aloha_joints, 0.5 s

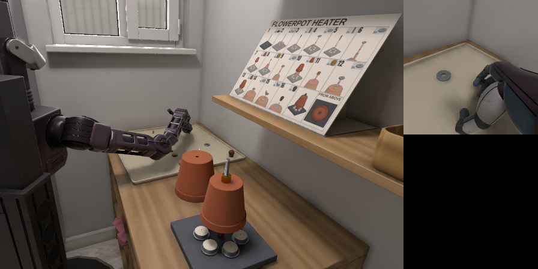R joints 51 45 -18 63 48 -63 39, 647 -412 809, 30 39 -87, 80 -60 1, 28, tips 13 11 91, 13 68 91, 5 36 62, -8 33 55, -18 33 50. Torso joints 497. Base. Camera -659 -603 1319, 93 5 -37, 7 -100 5
[0.897, 0.791, -0.319, 1.094, 0.844, -1.100, 0.676, 0.35, 0.013, 0.011, 0.091, 0.013, 0.068, 0.091, 0.005, 0.036, 0.062, -0.008, 0.033, 0.055, -0.018, 0.033, 0.050, 0.497, 0.000, 0.000, 0.000]

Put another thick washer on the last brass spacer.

[0.995, 0.715, -0.368, 1.047, 0.660, -1.119, 0.861, 0.35, 0.013, 0.011, 0.091, 0.013, 0.067, 0.092, 0.005, 0.037, 0.062, -0.008, 0.034, 0.055, -0.018, 0.033, 0.050, 0.497, 0.000, 0.000, 0.000]
